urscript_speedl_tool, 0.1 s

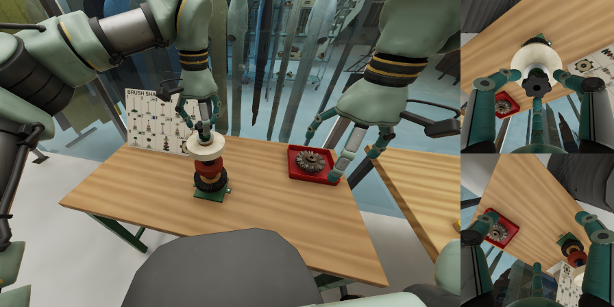R 234 227 244, 0 100 0, -100 0 4, 134, tips 0 -75 146, 65 37 147, -65 37 147. L -78 242 376, -1 100 0, -98 -1 20, 60, tips 0 38 146, 33 -19 146, -33 -19 146. Base. Head -7 43. Camera 555, 0 69 73, 100 0 0

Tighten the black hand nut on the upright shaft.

speedl(in_tool([0.000, 0.000, 0.000, 0.00, 0.00, 0.00]), a=5) # right
rq_move(15) # right
set_thumb([0.000, 0.000, 0.000]) # right
set_index([0.000, 0.000, 0.000]) # right
set_middle([0.000, 0.000, 0.000]) # right
speedl(in_tool([-0.001, -0.008, -0.007, -0.01, -0.06, -2.11]), a=5) # left
rq_move(146) # left
set_thumb([0.000, 0.000, 0.000]) # left
set_index([0.000, 0.000, 0.000]) # left
set_middle([0.000, 0.000, 0.000]) # left
set_base([0.000, 0.000, 0.00])
set_head([0.00, 0.00])
